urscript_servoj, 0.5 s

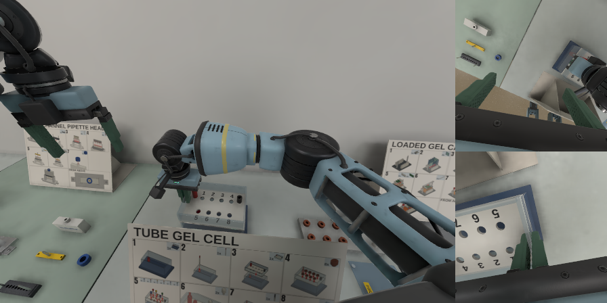R joints 107 -1 -93 74 -91 87 92, 484 70 977, 0 0 -100, 30 96 0, 5. L joints 123 42 -74 95 -76 115 -123, 470 239 1213, 0 0 -100, 0 -100 0, 110. Torso joints 470. Base. Camera 157 -14 1404, 79 -13 -60, -17 -99 0
servoj([1.8641, -0.0139, -1.6170, 1.2862, -1.5829, 1.5213, 1.6021]) # right
rq_move(244) # right
servoj([2.1425, 0.7380, -1.2861, 1.6498, -1.3258, 2.0009, -2.1477]) # left
rq_move(0) # left
set_torso([0.470])
set_base([0.000, 0.000, 0.0000])

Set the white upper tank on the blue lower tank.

servoj([1.8569, -0.0252, -1.6269, 1.2684, -1.5876, 1.5214, 1.5927]) # right
rq_move(255) # right
servoj([2.1429, 0.7383, -1.2859, 1.6506, -1.3253, 2.0010, -2.1470]) # left
set_base([0.000, 0.000, 0.0001])
